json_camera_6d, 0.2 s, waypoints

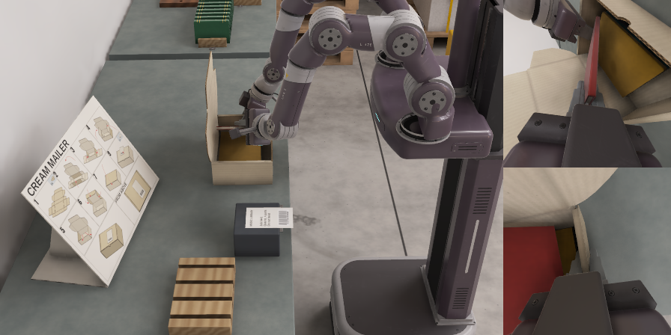R -33 -122 2006, -45 72 53, 2 -58 81, 13. L -30 -110 1812, -48 -3 88, 2 100 5, 13. Base. Camera 1103, -3 -81 -58
{"right": {"position": [-0.033, -0.122, 2.006], "rotation": [-0.895, -0.371, -0.248, 0.016, -0.582, 0.813], "gripper": 0.013}, "left": {"position": [-0.030, -0.110, 1.812], "rotation": [0.878, -0.043, 0.476, 0.021, 0.998, 0.051], "gripper": 0.013}, "base": [0.000, 0.000, 0.000]}

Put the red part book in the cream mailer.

{"right": {"position": [-0.033, -0.122, 2.007], "rotation": [-0.898, -0.366, -0.244, 0.017, -0.583, 0.813], "gripper": 0.000}, "left": {"position": [-0.029, -0.109, 1.834], "rotation": [0.880, -0.049, 0.471, 0.029, 0.998, 0.050], "gripper": 0.024}, "base": [0.000, 0.000, 0.000]}
